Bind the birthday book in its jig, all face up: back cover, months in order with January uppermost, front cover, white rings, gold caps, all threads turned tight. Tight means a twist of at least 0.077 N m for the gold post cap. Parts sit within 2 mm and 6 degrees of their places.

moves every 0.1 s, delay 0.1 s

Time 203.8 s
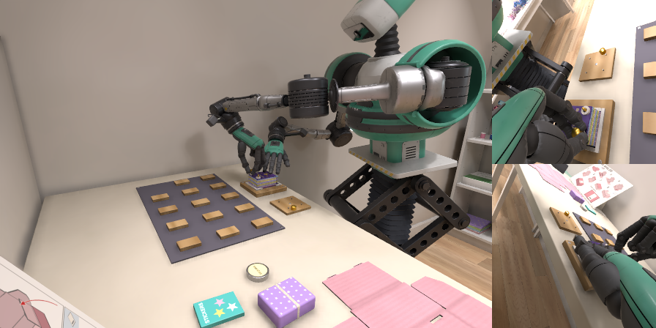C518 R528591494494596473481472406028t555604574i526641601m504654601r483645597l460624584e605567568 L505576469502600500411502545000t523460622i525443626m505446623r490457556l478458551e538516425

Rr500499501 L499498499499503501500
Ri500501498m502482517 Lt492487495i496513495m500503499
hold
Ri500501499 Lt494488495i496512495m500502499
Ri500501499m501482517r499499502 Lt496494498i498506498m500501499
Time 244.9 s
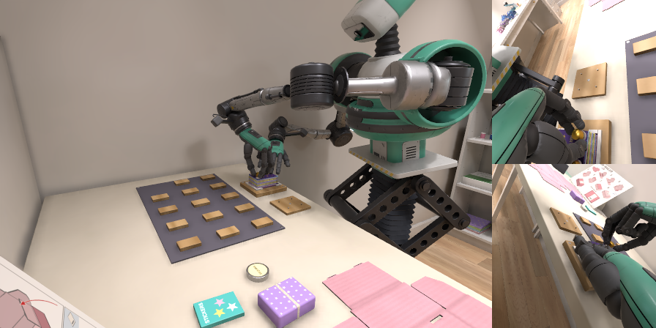C518 R528591494494596472481472406028t555604574i526641601m504653602r482645598l460624584e605567568 L509576461502600499413502549013t515467624i524440625m506439625r489457556l478458551e537509414

Rr500500499 Lt500502500r500502504l501502503
Lr500501503l501502504
L499500500500493500500r500501506l501503504
L500500499500480500500l500501505e500501492
Rr500501498 L500499499500465500500
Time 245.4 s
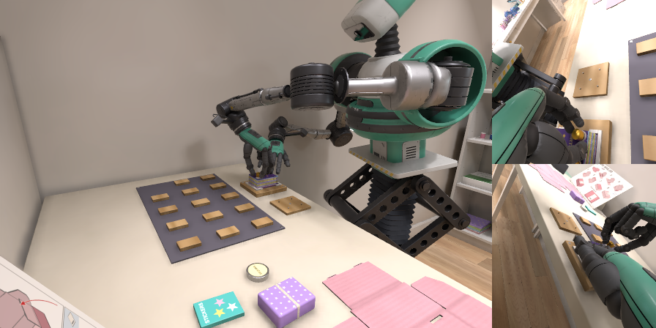C518 R528591494493596472481472406028t555604574i526641600m504653602r482644598l460624584e605567568 L509576461502600499410502543018t515470624i524436625m506436625r490459562l479461556e537510414

Rr500501498 L499499498500451500500r500500502e503504469
Rr500501497 L499499498501443499500r500500502
Rr500501497 L500499498501440499500i499500500l501500501e511502448
Rm500483516r500501497 L500499498501440500500r500500502
Rr500501496 L501499499501440500500e521495443
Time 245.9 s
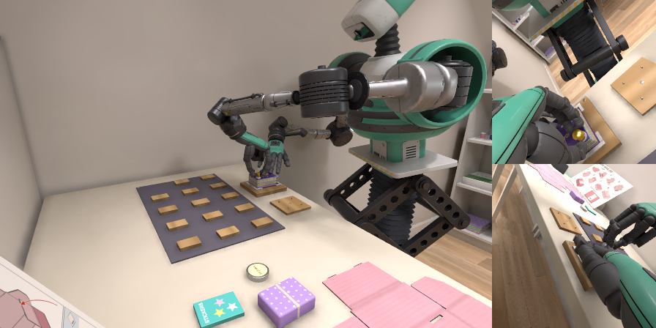C518 R528591494493596472481472406028t555604574i526641600m504653602r483645598l460624584e605567568 L509575460502600501411502455018t515470624i524436625m506436625r490459565l478461559e540511397

Rr499502495 L501500499501440500500
Rr499503494 L501500499501439500500e528486450
Rm500483516r500500501 L501500499501444500500
Rr501498504 L501499500501452500500e520476475
L500499501501459500500e513465489
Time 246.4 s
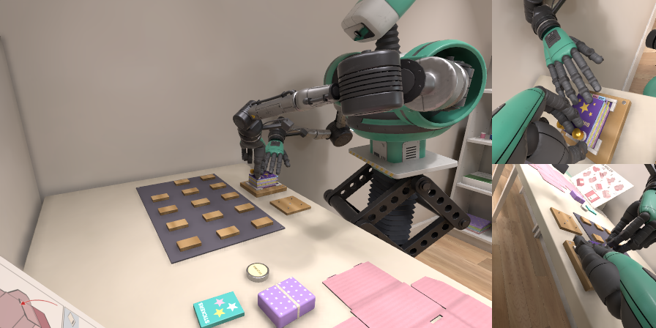C518 R528591494494596473481472406029t555604574i526641600m504654601r482647594l460624584e605567568 L510576460500600502493502400018t515470624i523436625m506436625r490459566l479461560e552506372

Rr500499502 L500500501501464500500
L500501500501471500500t500501501m501499501e503457509
Rm500482516r500499501 L500500500500476500500
Rr500499500 L500500500500479500500e500464519
L501501500500479499500e500490507
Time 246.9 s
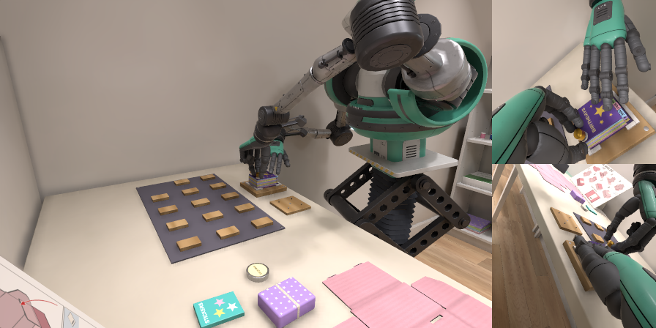C518 R528591494494596473481472406029t555604574i526641600m504654602r482645597l460624584e605566568 L510575460498600502546503411020t515471625i523436625m507436626r490459566l479461560e555486373

Rm500482516r500499501 L500501501500479499500e501514490
Rm501481517e496499502 L500500501500469500500e499541481
Rr500499502 L499500500499456500500e494546488
Rr500499502 L498499500500446501500
L498499502500441501500e475518530
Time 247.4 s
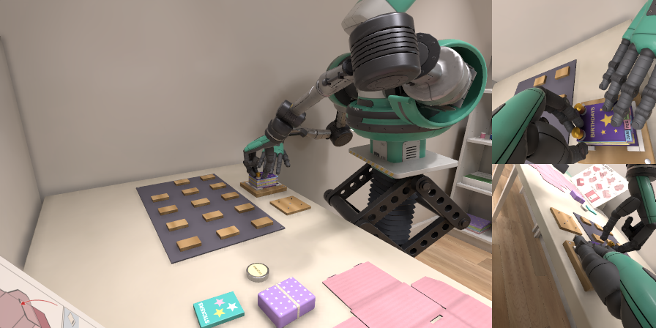C518 R528591494494596473481472406029t555604574i526641600m504654602r482645597l460624584e605567568 L510575460499600501587502450020t515471625i523436625m507435626r490459566l479461560e555494370

L498500502500439501500
Rr500499500 L498500502499439500500e471510551
Rr500499500 L499501501499440499500e475507555
Rr500499501 L500501502499440499500
Rr500498502 L500501502499439499500e485520548
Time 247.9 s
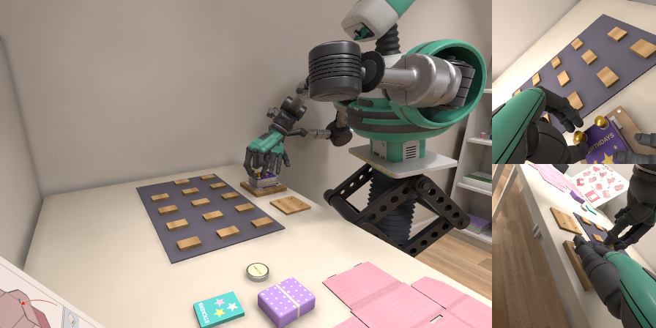C518 R528591494494596473481472406029t555604574i526641600m504654602r482645597l460624584e605567568 L510575461497600501585502552020t515471625i523436625m507435626r490459566l479461560e542501390

Rr500498502 L500501501499439499500e490507547
Rr500499502 L500501501499446499500e495487542
Rr500498503 L500500501499456499500e498481534
Rr500499502 L500499501500470499500
Rr500499501 L500500500500486499500
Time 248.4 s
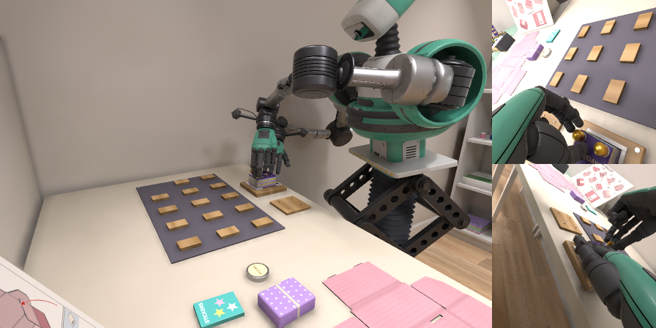C518 R528591494494596473481472406029t555604574i526641600m504654602r482645598l460624584e605567568 L510576461499600498509502600020t515471625i523436625m507435626r490459566l479461560e538502411

Rr500500501
Rr500499501
Rm500481517r500499500
Rr500499501 Lt500497500i500501500m500502500
Lt500494500i500505500m500506500
Lt500494500
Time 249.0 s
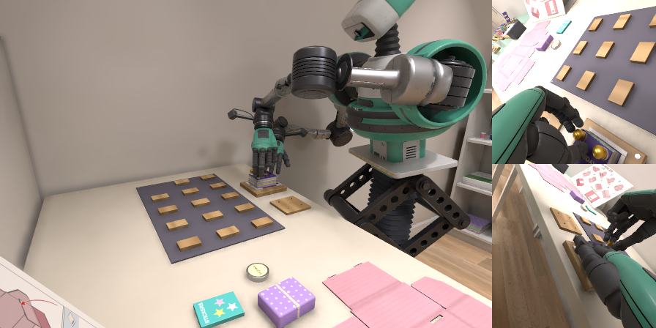C518 R528591494494596473481472406029t555604574i526641600m504654602r482645597l460624584e605567568 L510576461500600498503502600019t515470625i523437625m507436626r490459566l479461560e537502413

Lt500494500i500505500m500506500
Lt500496499i500501500m499502499
Ri500500499m501481517 Lt501489496i499504498m499504497r500500498l500499498
Lt501484494i499507497m499506496r500500497l501500497
Ri500500499 L499500500500509500500t501484494r500500497l501500497e501492498
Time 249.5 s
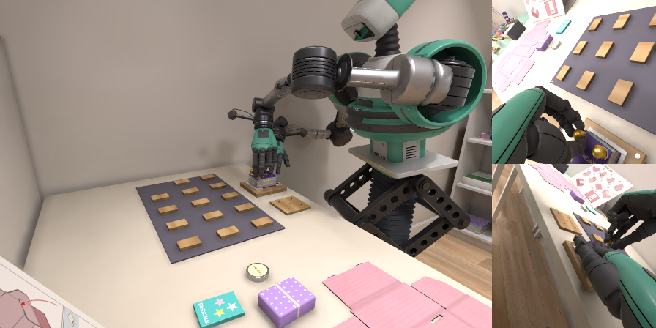C518 R528591494494596473481472406028t555604574i526640601m504654602r482645597l460624584e605567568 L510576461500600498503502600007t515464624i523441625m506443625r490459565l479461559e537502413

Ri501504495 L499500500500522500500t502483493i499508497m500506497r500500497l501499497
L499499499500538500500t502482493i498509497m500507497r500500497l501500497
L499499498500551500500t502481493i498510497m500508497r500500497l500500498
Rm501480517 L499499498500558501500r500500497l500500498e509475467
L500500498500560501500t502480492l500500498
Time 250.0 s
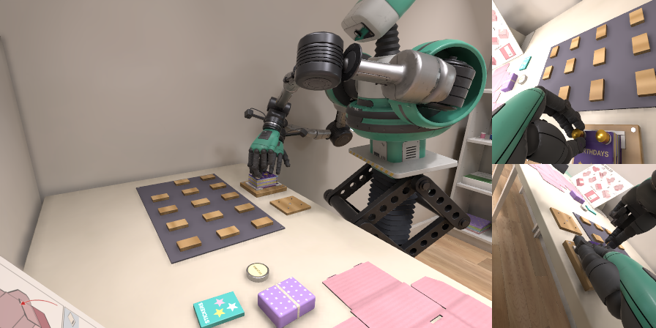C518 R528591494494596473481472406028t555604574i526640601m504654602r482645597l460624584e605567568 L510576461499600499559502581005t515463624i524443625m506444624r490460560l479461554e539496407

Rr500498501 L500500498500560500500i498508497r500499497l500499498e516479457
L499500498500560500500
L499500498500560500500e524487450
Rr500498502 L499500498500560500500m500506497r500499499l500499499
L499500499500559500500e524487466
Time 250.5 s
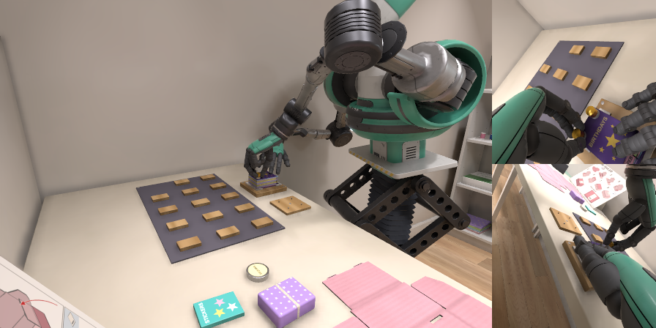C518 R528591494494596472481472406028t555604574i527640601m504653602r482644597l460624584e605567568 L510576461498600500599502487005t515463624i523442625m506444624r490459557l478459552e547487385

Rm501481516 L500501499501557499500e519477485
Rm501482516 L499500499501545500500i498510496r500499499
Rm501482516r500499502 L498500500502527500500
L499500500501514500500
L499500500500509500500
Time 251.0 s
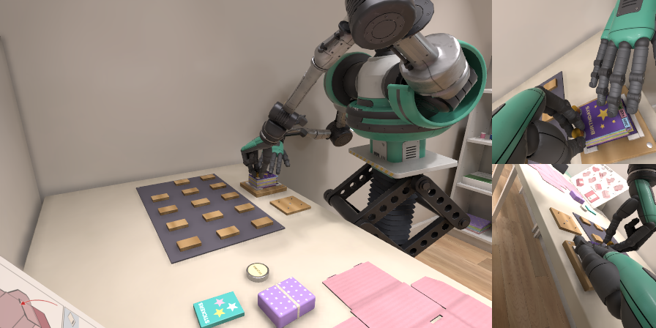C518 R528591494494596472481472406028t555604574i527640601m504653602r482644598l460624584e605567568 L510576460498600502563503422005t515462624i523442625m506443624r490457556l478459551e555476380

Rr500500501 L499500499500508499500e500482521
L499500500500508499500e500488514
L499500502500508500500
Rr500499500 L500500502500509501500
L500500500500509500500e500538465
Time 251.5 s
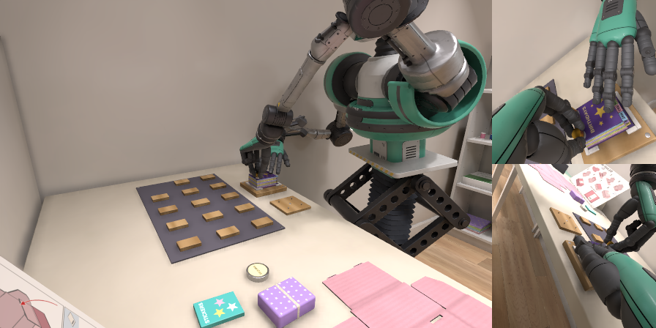C518 R528591494494596472481472406028t555604574i527641601m504653602r482645598l460624584e605567568 L510576460499600502551503414005t515463624i523442625m506444624r490457556l478459551e555472385

Rr500499501 L499500500500509500500
Rr500501499 L499499500500509500500
Rm500482516 L499499500500509500500
Rr500501498 L499500500500509500500e501526487
Rm500482516 L500500500500509500500
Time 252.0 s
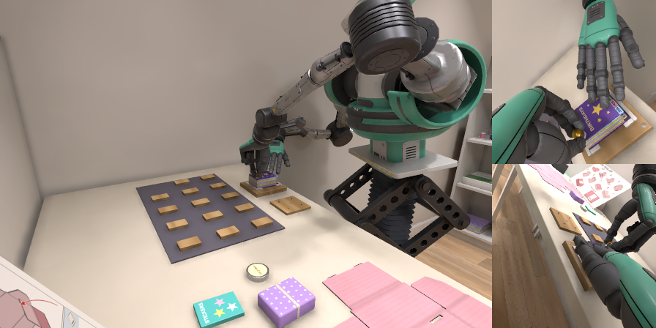C518 R528591494494596472481472406028t555604574i527641601m505653602r483645598l460624584e605567568 L510576460499600502536502407005t515462624i523442625m506443624r490457556l478459551e555487373

Rm500482516 L500500500500519500500e500540488
L499499501500533500500e497557492
Rr499501497 L499500500501543499500
Rr499501497 L498500500500551500500
Rm500483515r499501496 L498499501500557501500t501482493i498511496m500506498
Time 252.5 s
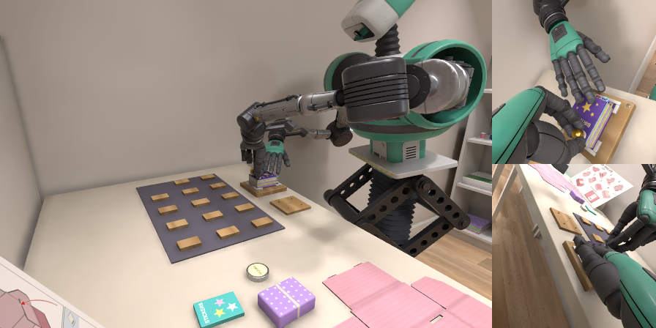C518 R528591494493596472481472406028t555604574i527641601m505653602r483644599l460624584e605567568 L510576460501600503486503401005t515462624i523442625m506443624r490457556l478459551e553508370

Rr499502495 L499499501500560500500e473511548
Rr499502495 L499500501500560500500
Rr500500501 L499500501499561500500e477499558
Rr501498504 L499500501499561501500t498481493i498513495e482492558
Rm499482516 L499500501499561501500m500502499
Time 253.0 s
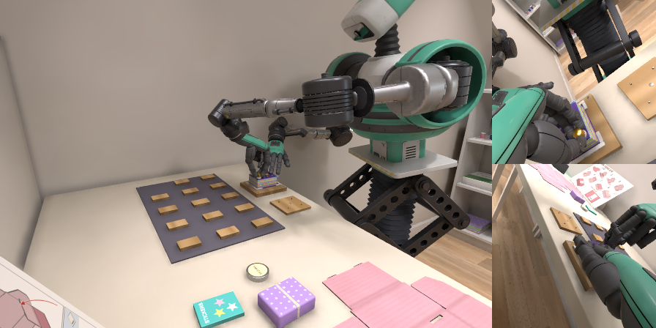C518 R528591494494596473481472406029t555604574i527641601m505654601r482646595l460624584e605567568 L509576461502600502407503464004t518462624i523440626m506447624r490457556l478459551e541515393

Rr500499501 L500499500499559501500m500499501e493489545
L500499499498550501500t495484493i497515494
Rm499482516r500500501 L499499499498538501500t493485494m500497502
Rm499482516r501499502 L499500499499521500500t492487494i498512495
Rr501499501 L499500498500508500500t491488495i499512496m501496502
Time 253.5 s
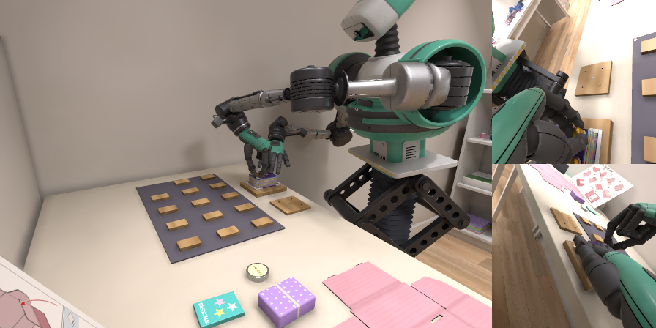C518 R528591494494596472481472406028t555604574i527641601m505654602r482646597l460624584e605567568 L509576461502600500412502547002t518461624i523439626m505449623r490457556l478459551e537511413

Rm499482516r500501499 L499499498t494488495i498513495
Rr500500499 L499499498t496487495i497514495m501496501
Rr500499501 Lt499491497i498510497m500497501
Lt500497499i500504499m500499500
Lt501500500i501500500
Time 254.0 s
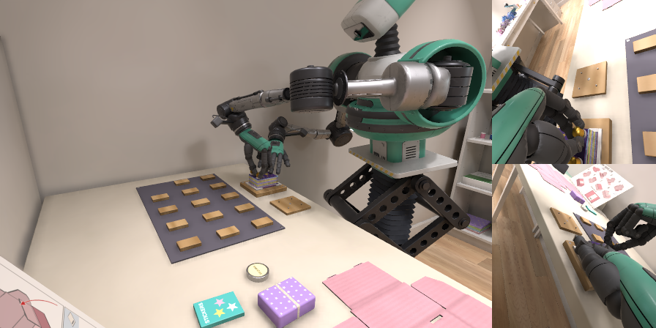C518 R528591494494596472481472406028t555604574i527641600m504654602r482645597l460624584e605567568 L510576462502600500413502550003t514462624i525439626m505448623r490457556l478459551e537511414

Lt500501500i500499500m500498500
Lt500502500i499498500m500497501
Lt500502500i499498500m500496501
Lt500505499i500495499m500490501r500501501l500501501
Lt500505500i500496499m501487501r500503503l501502503
Lt501505501i499498500m501487502r500502506l501502505
Rm500482516 Li499502500m501494501
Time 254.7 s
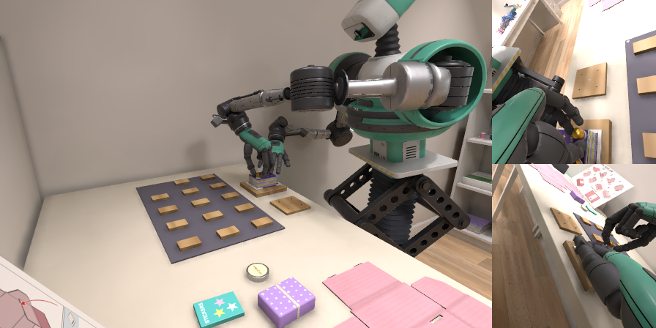C518 R528591494494596473481472406028t555604574i527641600m504653602r482645597l460624584e605567568 L509576461502600499413502550018t514468623i524433625m506437624r490460558l478460553e537511414

L499500500500498500500m500500501r500500503
L500499500500488500500i500502500r500500502l500500502
Rr501499501 L500498499500475500500m500502500r500500502e501500488
L499499498500461500500r500500502l500500502
L499499498500451500500r500500502
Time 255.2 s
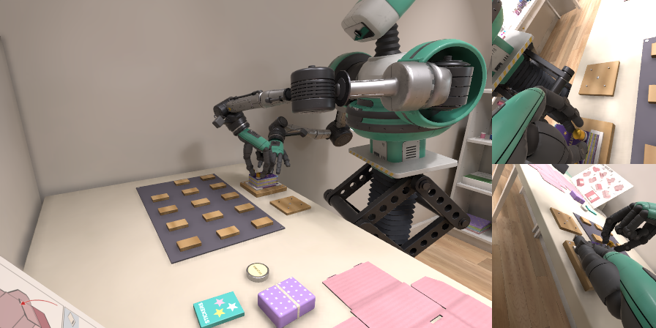C518 R528591494494596473481472406028t555604574i527641600m504653602r482645597l460624584e605567568 L509575461502600500404502528020t515470625i524436625m506435625r490460564l479461558e537511412

Rr500499501 L500500499500446500500r500500502l500500502e507504457
L500499499500445500500
L500499499501444499500e515499448
L500499498502444499500
L501500498501445500500e524494448
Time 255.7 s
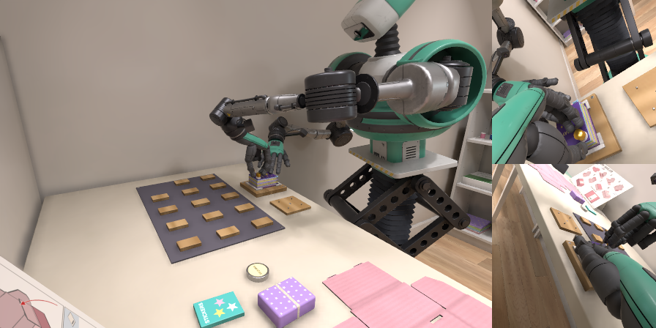C518 R528591494494596472481472406028t555604574i527641600m504653602r482645597l460624584e605567568 L509575460502600501423502437019t515470625i524436625m506435625r490460566l478461560e541513391

L501500499501445500500
L501500500501444500500e526483460
L501500500501446500500
L501500500501456500500e516466483
L501500501501466500500
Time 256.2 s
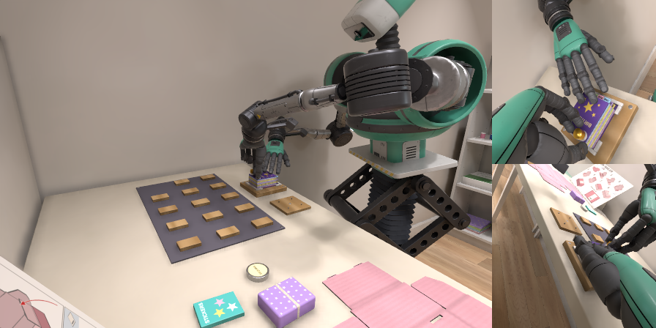C518 R528591494494596473481472406028t555604574i527641600m504653602r482645597l460624584e605567568 L510575460500600502508502400019t515470625i524436625m506436625r490460566l478461560e553506369

Rm501482516 L499501500500471500500
L500501501500472500500e502472506
L501501500500472500500e502489502
L501500501500472499500e502510494
L500500501500472500500e501526491
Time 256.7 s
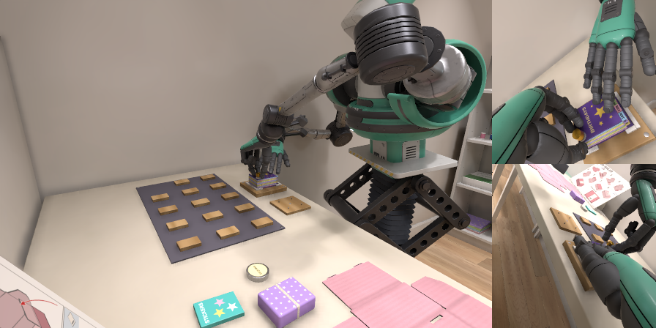C518 R528591494494596472481472406029t555604574i527641600m504653602r483645597l460624584e605567568 L511576460499600502556503417019t515470625i524436625m506436625r490460566l478461560e556492369

L499500500500469500500e499531494
L498501500500460500500
L498501501500450500500
L499500502500445501500e474513534
Ri500500499 L499500502499447500500
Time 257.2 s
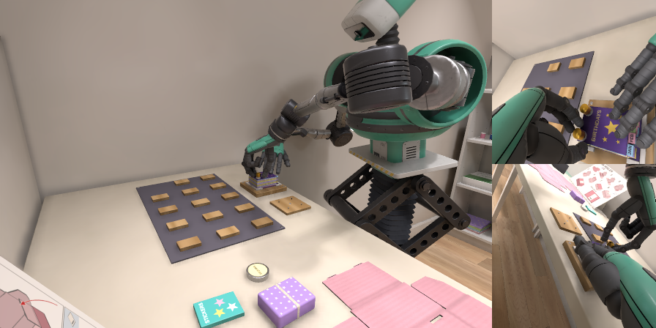C518 R528591494494596473481472406029t555604574i527641600m504653602r483645597l460624584e605567568 L510576460498600502596502473019t515470625i524436625m506436625r490460566l478461560e553504370

L499501501499456500500
Ri500500499 L500501501499467500500
Ri500504495 L500501500499481500500
hold
hold
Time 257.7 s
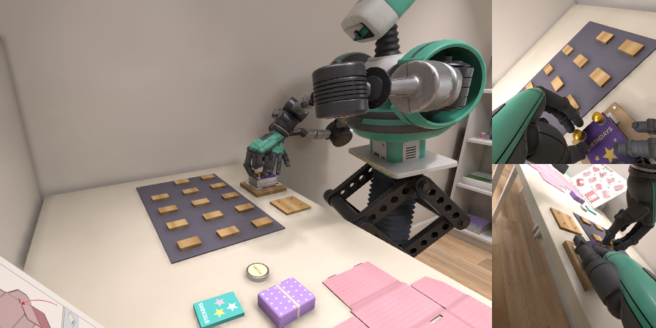C518 R528591494494596473481472406028t555604574i526639602m504653602r483645597l460624584e605567568 L510576461497600500595503532019t515470625i524436625m506436625r490460566l478461560e544510385

Rr499500501
hold
hold
Lt500495500i500504500m500504500
Li500505500m500505500
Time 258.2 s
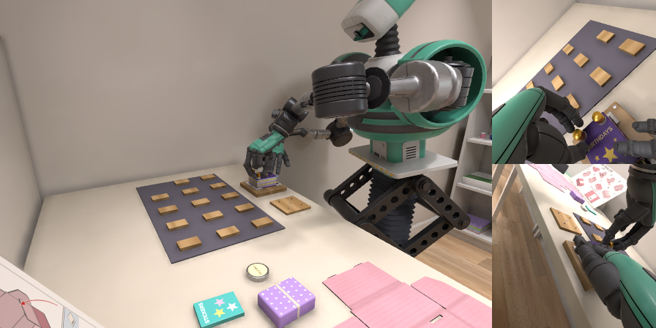C518 R528591494494596472481472406028t555604574i526640601m504653602r482645597l460624584e605567568 L510576461497600500595503532019t515470625i524436625m506436625r490460566l478461560e544510385

Rr500499501 Lt500495500i500505500m500505500
Lt500496500i500505500m500505500
Rr500500499 Lt501493498i499503499m500502499l501500499
Lt502484494i498506497m500505497r500500497l501500497
Rr501500500 L499500500500504500500t502481492i498508496m499507496e501495498
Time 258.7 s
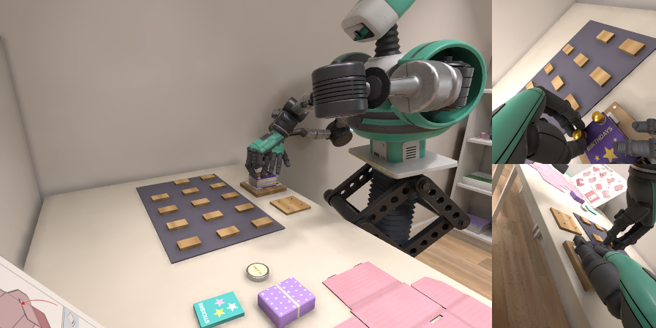C518 R528591494494596473481472406028t555604574i526640601m504653602r482645597l460624584e605567568 L510576461497600500595503532008t515464625i524441625m506442625r490460566l479461559e543510385

L499500500500513500500t502481492i499509496r500500497l501500497e505492489
Rr500499501 L499499500500525500500t502480492i499510496m500508496r500500497l501499497
L499499499500537500500t503479491i498510496m500508496
L499499499500545500500t502478491i497511496m500509496r500500497l500500498e523490464
L499499499501547500500t500481492m500507497r499500497l500500498
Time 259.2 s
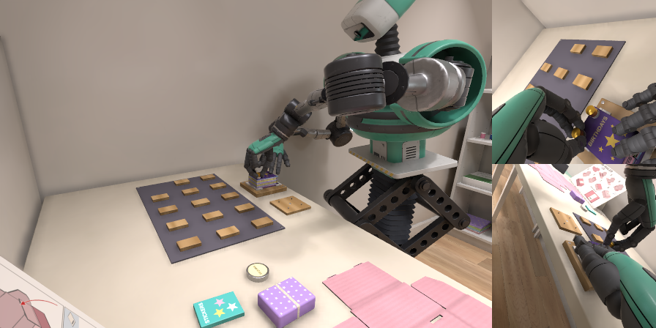C518 R528591494494596472481472406028t555604574i526640601m504653602r482645597l460624584e605567568 L510576460498600500600502491004t518462623i524441625m506445623r491460561l480460554e547507378

L499500500501548500500t498479491i498513495l500500498e521487474
L500500500501548499500t495481492m500504498r500499498l500499498
L500500500500545500500t492487495i498511496m500499500r500499498e508475495
L499499501501537500500l500499499
L499499502501526501500t493488495i498513496r500499499
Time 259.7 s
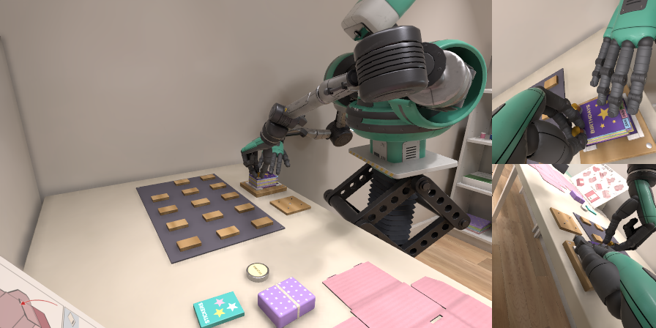C518 R528591494494596473481472406028t555604574i526640601m505653602r482645597l460624584e605567568 L510576460499600501562502422002t519460623i524439625m505448622r490459557l479459552e556499367

L500499502501514501500t493486494i498514495l500499499
Lt493483493i498514495m501500500r500498499
Lt493481492i497515495m501501500
Lt493480491i496515494m500502499
Rr500500501 Lt492480491i496515494m500502499
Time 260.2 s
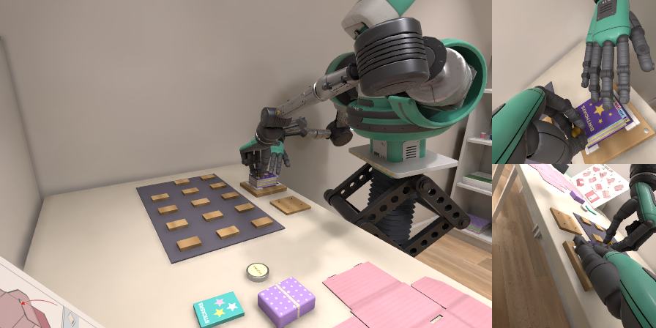C518 R528591494494596472481472406028t555604574i526641601m505653602r482645597l460624584e605567568 L510576460498600503548503412002t520461623i525441626m506447623r490457556l478458551e556496367

Lt495486494i498511496m500501499
Lt498496499i500503499m501500500
Rr500500499 Lt500501500i501500500m500499500
Rr500501499 Lt499501500i500499500m500498500
Rm499482516 Lt499501500i500499500m500497501
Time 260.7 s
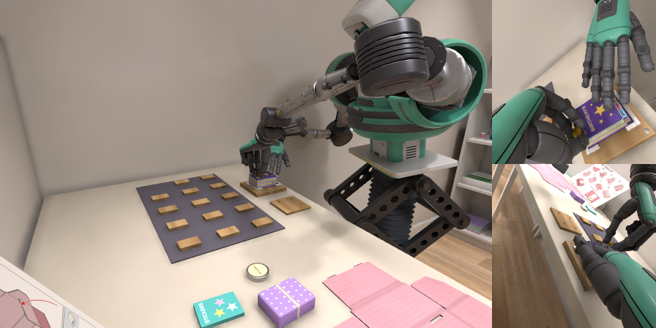C518 R528591494494596473481472406028t555604574i526641601m505653602r482645598l460624584e605567568 L510576460498600503548503412004t521462624i525439626m505448622r490457556l478458551e556496367

Rr500500499 Lt498502500i500498500m500495501
Rr500502498 Lt498503500i500496500m501493501
Rr500499500 Lt498503499i500497499m501494500
Rr500499501 Lt500502499m501496500
Lt500501500m500498500
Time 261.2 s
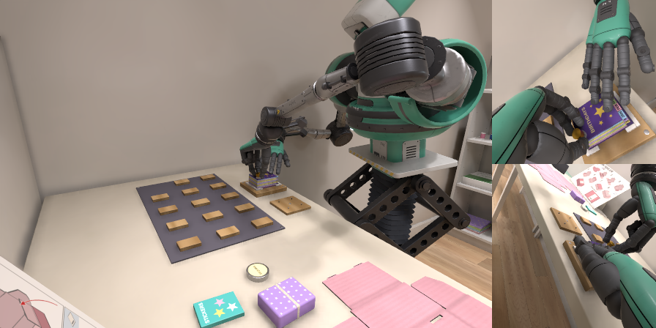C518 R528591494494596473481472406028t555604574i526641601m504653602r482645597l460624584e605567568 L510576460498600503547503412013t519466623i525435625m506440623r490457556l478458551e556496367

Li500500501m500501500
L499498500
R500506501 L499497500500499499500t500499500i500501500
R501505499 Lm499502500
R501504498
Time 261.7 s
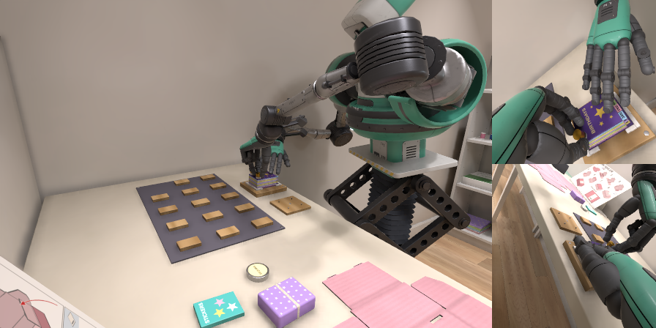C518 R528591494494596473481472406028t555604574i526641601m504653602r482645597l460624584e605567568 L510575460499600503548503412014t519467624i525436626m506440623r490457556l478458551e556496367

R501502498
R501500499
R501498500m501484514 L500500499
R500496500m501486513
R500494501
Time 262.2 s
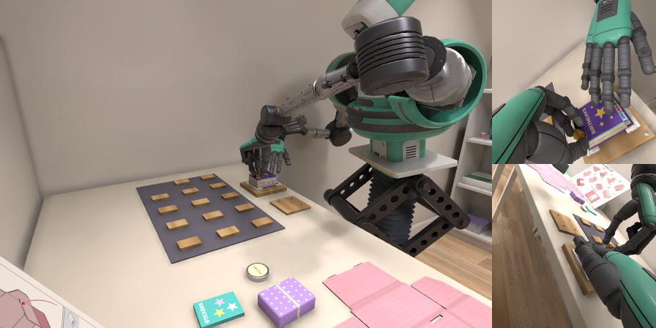C518 R528589493494596474481473406026t555604574i526641600m503649607r482645597l460624584e604567568 L510575460499600503548503412013t519466623i525436625m505441624r490457556l478458551e556496367

R501493502m501490509 Lm501500499
R501492505m501493506
R500492509m501495504
R501494511m501498501
R501497511m500501498 Lm500501500
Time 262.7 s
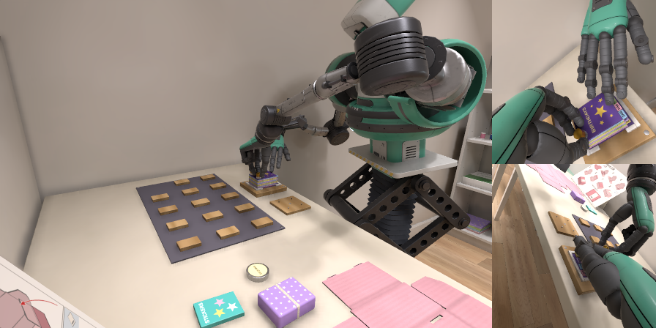C518 R528585496495597476481476405022t555604574i526641600m505641614r482645597l460624584e602566570 L510575460499600503548503412013t519466623i525436625m506441623r490457556l478458551e557496367

R501498507m500510490
Rm500511489
hold
Rm500504496 Lm499500500
hold
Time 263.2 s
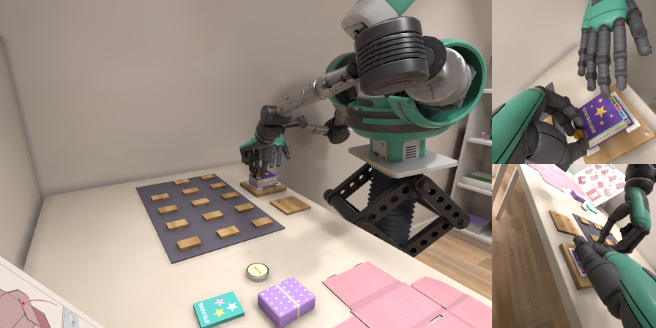C518 R529584498495597477481476405028t555604574i526641600m505652603r482645597l460624584e603565571 L510575460499600503548503412012t519466623i525436625m506441623r490457556l478458551e557496367

hold
L501500500
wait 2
Lt497502500i499500500m501496502r500501502l500501502
Lt496499501i498505500r500503510l501503509
hold
Li499505500
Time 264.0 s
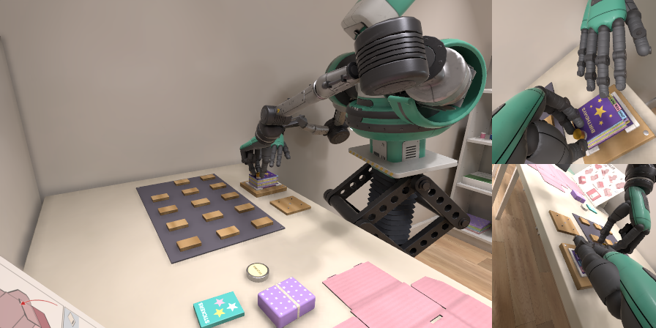C518 R529584498495597477481476405028t555604574i526641600m505653602r482645597l460624584e603565571 L510575460499600503548503412013t516467624i524438625m506438625r490460562l479461556e557496367

Lt500497499i500502499m500503499
Lt500496498r500499498l500499498
Lt500497499m500503500r500500497
Lr500500497l500500497
Li499502500r500500498l500500498
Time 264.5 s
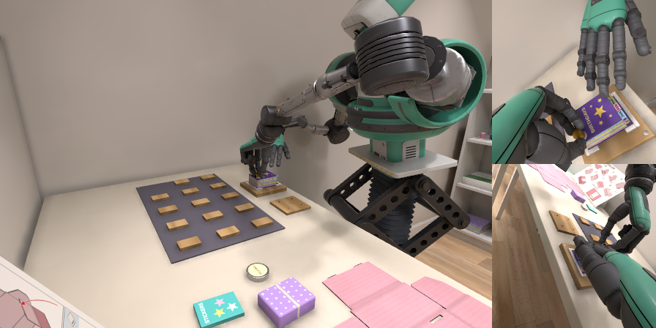C518 R529584498495597477481476405028t555604574i526641600m505653602r482645597l460624584e603565571 L510575460499600503548503412009t516465624i524440625m506440625r490460563l479461557e557496367

Lr500499498l500499498
Lt500497499m500502499
Li500503499r499499498
Ll500500499
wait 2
L499499500
Ri500500499
hold
Ri500500499
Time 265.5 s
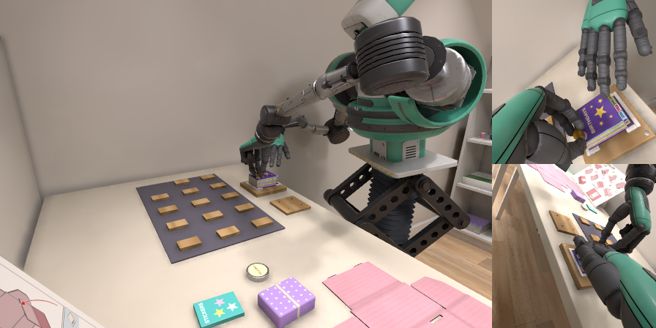C518 R529584498495597477481476405028t555604574i526641601m505653602r482645597l460624584e603565571 L510575460499600503548503412009t515465624i524441625m506441625r490459560l478460554e557496367

Ri501504495
hold
Li500501500
Lt500499500m500501500
Lt500501500i500499500m500499500
Lt500501500m500498500
Lt500502500i500498500m500498500
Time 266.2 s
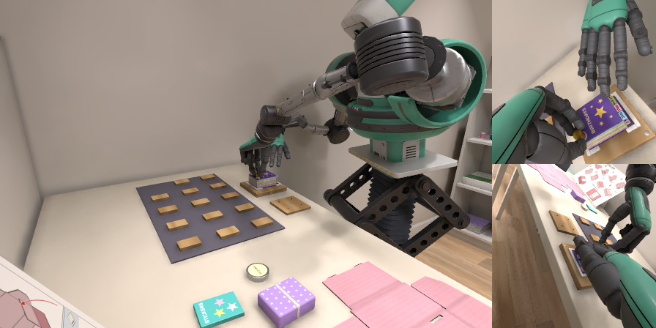C518 R529584498496597477481476405028t555604574i527640601m505653602r482645597l460624584e603565571 L510575460499600503548503412011t515466624i524440625m506440625r490459560l478460554e557496367

Lt500502500i500498500m500498500
Li500498500r500500501l500500501
Lt500502500m500498500r500500502l500501502
L500499500i500499500r500500503l501501503
L500492500r500500503l501501503
L501482499t500501500
L505470494r500500502l500500502e512486491
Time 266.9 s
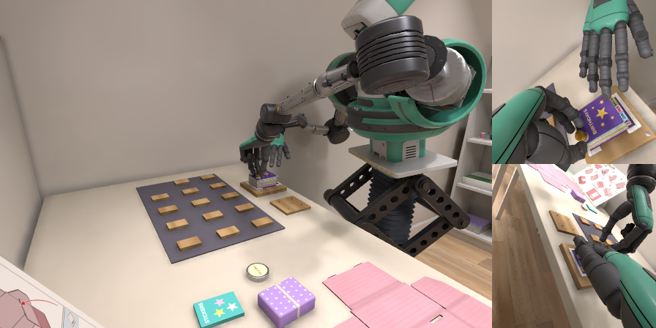C518 R529584498496597477481476405028t555604574i527640601m505653602r482645597l460624584e603565571 L510573460499600503548503412017t515469624i524437625m506437625r490459563l479461558e557496367

R501499500 L511462488r500500502e519484485
R501493500 L519462479e530487478
R500485500 L523465474r500501501
R500475500 L520474476499501500500
R500467500 L514482484
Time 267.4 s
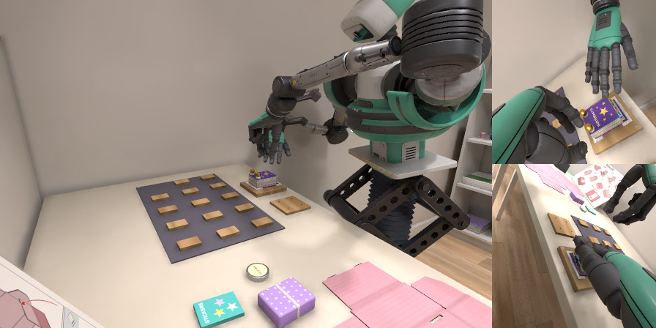C518 R529580498495597477481476405028t555604574i527640601m505653602r482645597l460624584e602565572 L517555451498600503548503412018t515470624i524437625m506437625r490460566l478461559e569490358

R500472500 L508492492
R499480500e490499500 L503497498500500499500
R499490500
hold
hold
